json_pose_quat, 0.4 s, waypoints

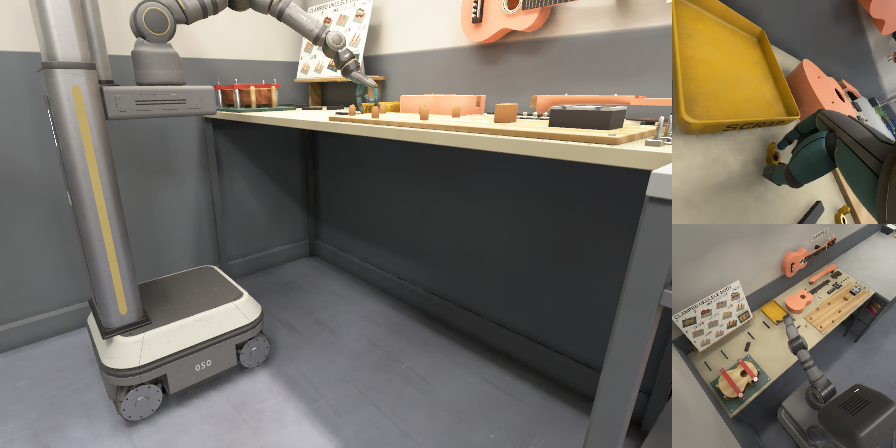R 599 -272 816, -1 -1 -100, 58 -82 0, 15, tips 13 20 105, 13 59 106, 5 37 63. Base. Camera -286 -1228 877, 58 74 -32, 78 -62 -1
{"arm": {"position": [0.599, -0.272, 0.816], "rotation": [0.002, 0.953, 0.303, -0.004], "gripper": 0.015, "thumb": [0.013, 0.020, 0.105], "index": [0.013, 0.059, 0.106], "middle": [0.005, 0.037, 0.063]}, "base": [0.000, 0.000, 0.000]}

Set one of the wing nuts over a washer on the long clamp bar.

{"arm": {"position": [0.599, -0.272, 0.812], "rotation": [0.002, 0.953, 0.301, -0.004], "gripper": 0.009, "thumb": [0.013, 0.026, 0.105], "index": [0.013, 0.053, 0.106], "middle": [0.005, 0.037, 0.062]}}
